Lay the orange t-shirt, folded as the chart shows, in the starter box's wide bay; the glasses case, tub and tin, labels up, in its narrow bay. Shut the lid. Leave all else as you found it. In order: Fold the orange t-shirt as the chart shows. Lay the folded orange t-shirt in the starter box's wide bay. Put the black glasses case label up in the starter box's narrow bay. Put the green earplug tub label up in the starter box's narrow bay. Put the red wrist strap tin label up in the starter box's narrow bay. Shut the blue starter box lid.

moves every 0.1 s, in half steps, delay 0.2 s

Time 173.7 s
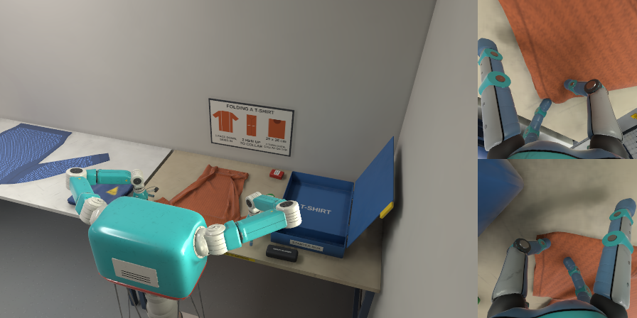C535 R516860601500600500402500520033t500477623i595500610m500523623r404500609e549775543 L365861648500600500590500457033t500523623i596500609m500477623r404500608e301788621

R499500498 L499500498
hold
Rt500499500
Lt500501501
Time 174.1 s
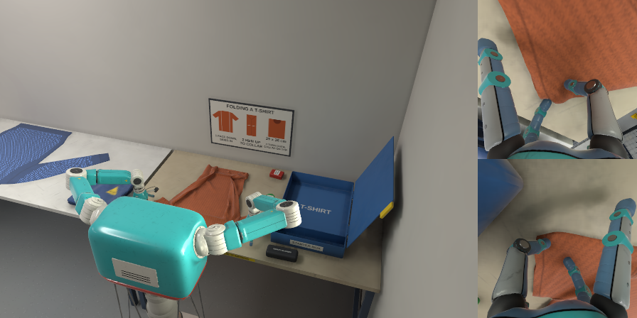C535 R516860601500600500402500520032t500477623i595500610m500523623r404500609e549775543 L365861648500600500590500457033t500523623i596500609m500477623r404500608e301788621

hold
Rt500504500i501500499m500497500 Lt500497501m500504500
R497500499m500496500 L501500497t500495500
R496500499t500504500m500496500 L503500497t500495500m500505500
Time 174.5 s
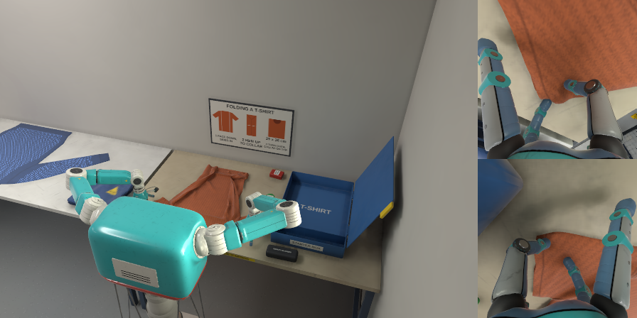C535 R516860601500600500402500520033t500477623i595500610m500523623r404500609e549775543 L365861648500600500590500457032t500523623i596500609m500477623r404500608e301788621

R494500500t500504500i502500498m500496500 L505500496t500495500m500505500
R494500500t500504500m500496500 L505500496t500495500m500505500
R494500500t500504500m500496500 L505500496t500496500m500505500
R494500500t500504501m500496501 L503500497t500496500m500505500
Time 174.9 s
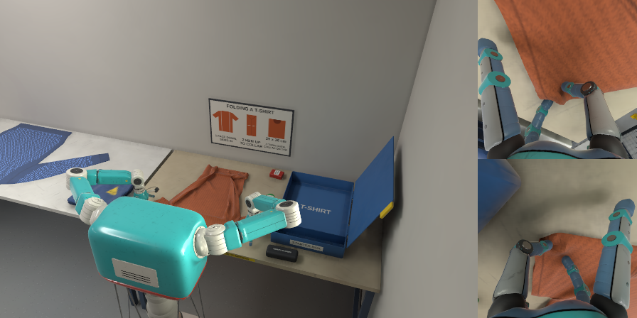C535 R515860601500600500402500520024t500481623i594500610m500518623r404500609e548775544 L366861647500600500590500457022t500517623i596500609m500482623r404500608e301788621

R492500501t500504501m500496501 L504500499t500496501m500505500
R492500501t500504500m500496500 L506500498t500496501m500505500
R492500501t500505500m500495500 L505500496t500496501m500506500
R492500501t500505500m500495500 L503500497t500496500m500506499
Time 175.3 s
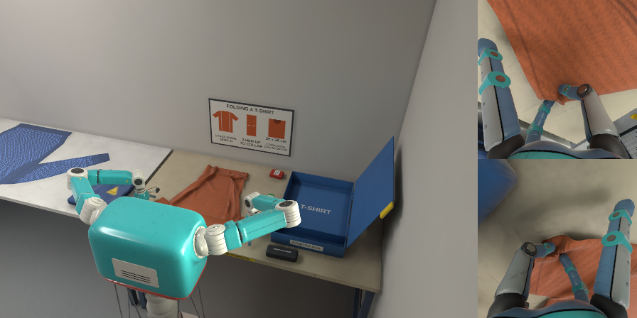C535 R514860601500600500402500520012t500488623i594500611m500513623r404500609e548775545 L367861646500600500590500457009t500510623i596500609m500488623r404500608e302789622

R492500501t500505500 L503500497t500496500m500506499
R494500500t500505500m500496500 L505500496t500495500m500507499
Rt500505500m500495500 Lt500495500m500508500
Rt500506500 Lt500498499m500505498
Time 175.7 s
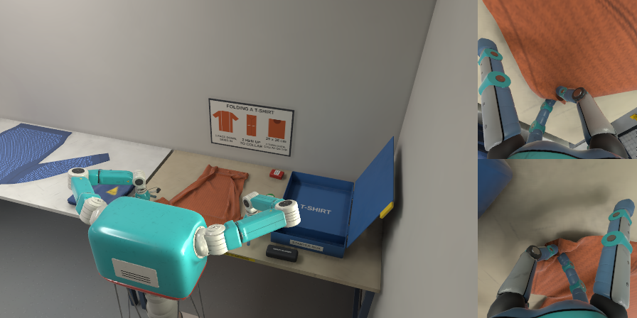C535 R512860601500600500402500520002t500493623i594500611m500508623r404500609e548776545 L368860646500600500590500457002t500506623i596500609m500490625r404500608e303789622

Rt500501499m500494501 Lt500485491i499500501m500523486r502500502
Rt500514491i501500499m500481488r501500501 Lt500474481i496500503m500537469r503500503
Rt500526481i499500501m500467473r504500503 Lt500468474i494500505m500543457r505500504
Rt500534472i496500503m500461458r505500505 Lt500469474i495500504r505500504
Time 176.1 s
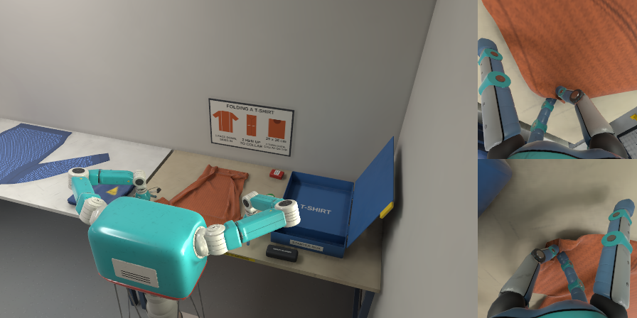C535 R512860601500600500402500520001t500494625i594500611m500508625r404500609e548775545 L369860646500600500590500457000t500505624i596500609m500491625r404500609e303789622

Rt500533473i494500504m500461459r505500504 Li495500504r505500504
Ri494500504m500461460r505500504 Li495500504r505500504
Ri494500504r505500504 Li494500504r506500504
Ri494500504r506500504 Li495500504r506500504
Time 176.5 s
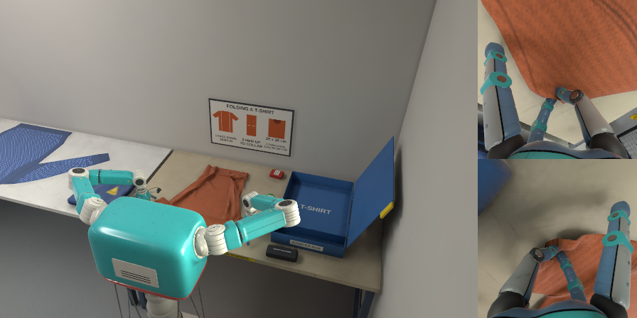C535 R512860601500600500402500520000t500494625i590500614m500506624r408500612e548775545 L369860646500600500590500457000t500504624i590500614m500492625r409500613e303789622

Ri494500503r506500504 Lr506500504
Ri494500503r505500503 Li497500502r506500503
Ri494500503r505500503 Li498500501r506500503
Ri495500503 L499498498i499500500
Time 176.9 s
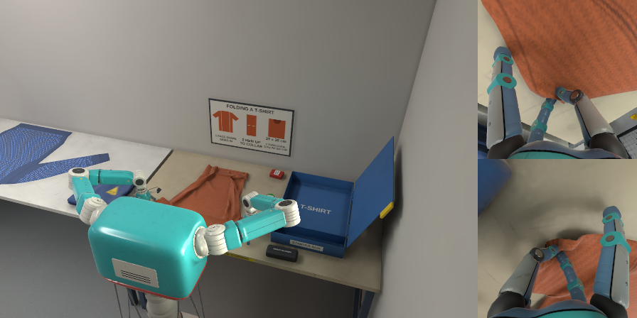C535 R512860601500600500402500520000t500494625i582500619m500506624r415500617e548775546 L369860646500600500590500457000t500504624i584500618m500492625r417500618e303789622

Ri496500502r504500502 L499492496i499500500r505500502
L499482496500498500500i498500501
Rr502500501 L499472496i496500502
Rr502500501 L500464494500496500500i496500502
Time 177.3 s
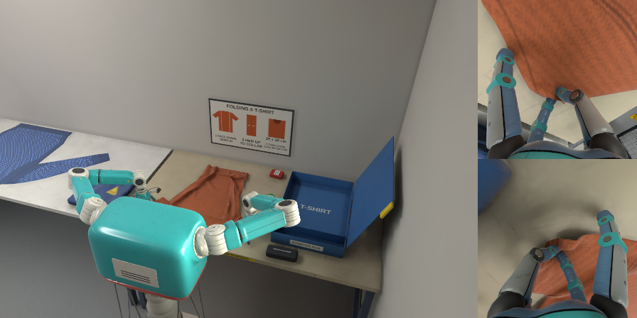C535 R512860601500600500402500520000t500494625i576500622m500506624r420500620e548775545 L369859645500600500590500457000t500505624i582500619m500492625r423500621e302788622

Rr502500501 L500458494
L500456494500498500500i497500501
L499458492500496500500
Rr501500500 L501458491501496502500i498500501
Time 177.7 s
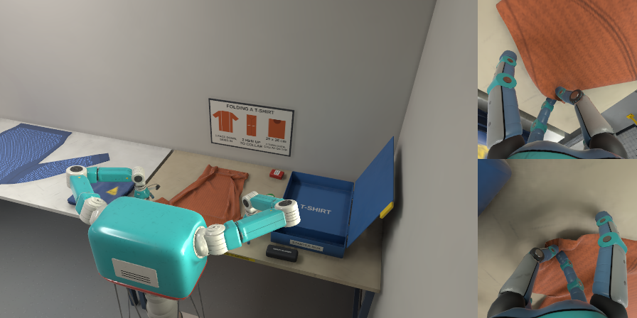C535 R512860601500600500402500520000t500494625i575500622m500506624r422500621e548775545 L369852645500600500591500459000t500505624i578500621m500492625r425500621e301784622

L505458490501496504500
Rr502500500 L509458489501496504500
L513458488501496502500
L519458486501496502500
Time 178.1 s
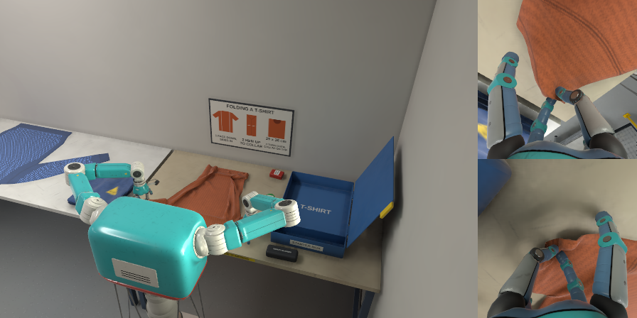C535 R512860601500600500402500520000t500494625i575500622m500506624r424500621e548775546 L369843643499600501593502462000t500505624i576500622m500492625r425500621e302780622

L522458484501496504500
L524462484501496504500
L524464484501496504500
L526466483501496504500e528482516
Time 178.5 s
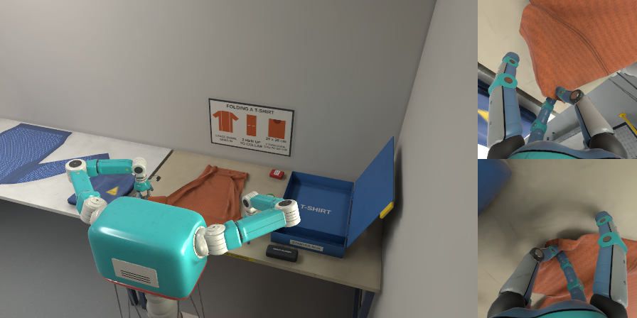C535 R512860601500600500402500520000t500494625i575500622m500506624r425500621e548775546 L373834640497600502594504465000t500504624i576500622m500492625r425500621e305777624

L529468485501496504500e531482513
L528474483
L529478485501498504500
L531480484502498506500
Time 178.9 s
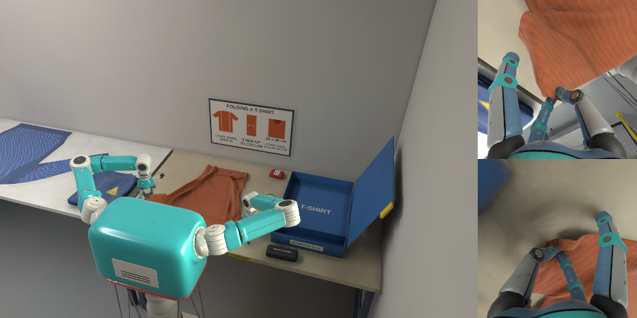C535 R512860601500600500402500520000t500494625i575500622m500506624r425500621e548776545 L380827636494600502594506468000t500504624i576500622m500492625r425500621e312773627

L532480483
L534482483501500504500
L536484482502500506500
L538486481502500506500
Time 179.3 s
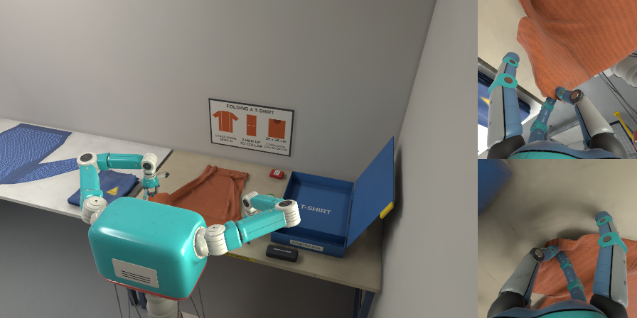C535 R512860601500600500402500520000t500494625i575500622m500506624r425500621e548776545 L386823633491600503595509469000t500504624i576500622m500492625r425500621e320772630

L540486481501500504500
L540488481501500504500
L540490481504500505500
L541492483504500505500e554478504
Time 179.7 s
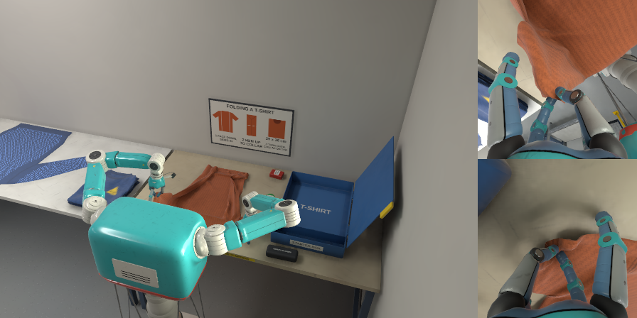C535 R512860601500600500402500520000t500494625i575500622m500506624r425500621e548776545 L395821629487599504594513469000t500504624i576500622m500492625r425500621e331771633

L539494483501500504500e546468500
L539498483501500504500e548478499
L539502483502500506500
L539504483
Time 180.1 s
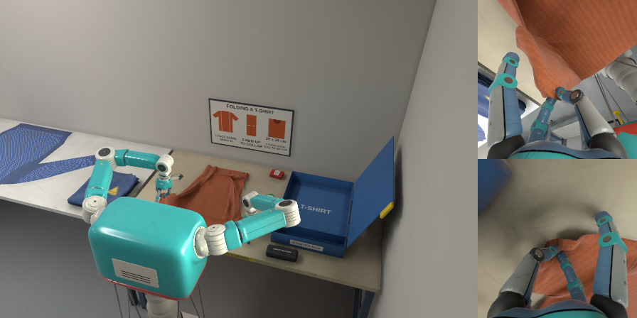C535 R512860601500600500402500520000t500494625i575500622m500506624r425500621e548776545 L403820626484599505594517469000t500504624i576500622m500492625r425500621e340766633

L539508483501500504500
L539512483504500505500
L539514483504500505500
L537516484501500504500
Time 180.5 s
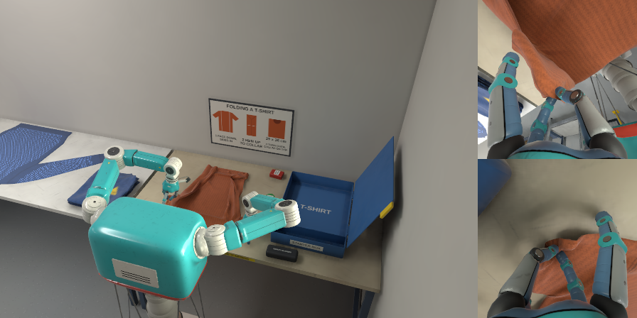C535 R512860601500600500402500520000t500494625i575500622m500506624r425500621e548776545 L412822622480598506593521469000t500504624i576500622m500492625r425500621e354766633

L536518487501500504500
L536520487503500503500
L533520485503500503500
L531520486501500504500
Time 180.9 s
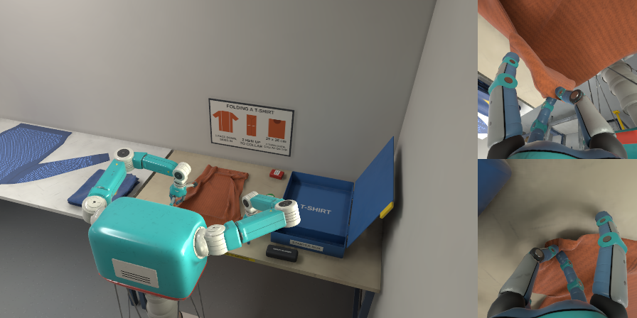C535 R512860601500600500402500520000t500494625i575500622m500506624r425500621e548776545 L421826619476597508592525469000t500504624i576500622m500492625r425500621e365769631

L530520488501500504500
L528524489
L526526490501500502500
L524530490501500504500
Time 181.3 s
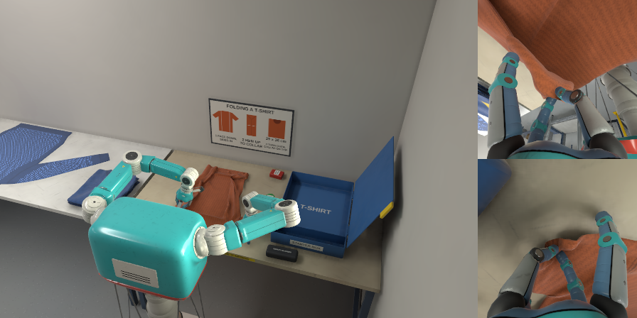C535 R512860601500600500402500520000t500494625i575500622m500506624r425500621e548776545 L427831616474596509591528470000t500504624i576500622m500491625r425500621e373772629

L524530490
L524532490501500502500
L522534491501500502500
L518532492503500501500
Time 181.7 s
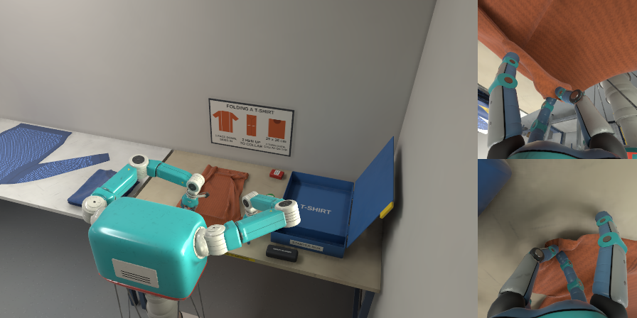C535 R512860601500600500402500520000t500494625i575500622m500506624r425500621e548776545 L433838614471595510591530470000t500504624i576500622m500491625r425500621e380776626

L515526493503500501500
L510518497501500502500
L506510498
L503504497
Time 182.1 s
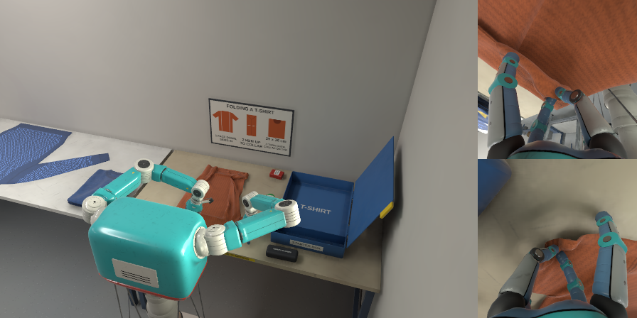C535 R512860601500600500402500520000t500494625i575500622m500506624r425500621e548776545 L436845612470595510590532470000t500504624i576500622m500491625r425500621e384779624

hold
L500498500
hold
hold
hold
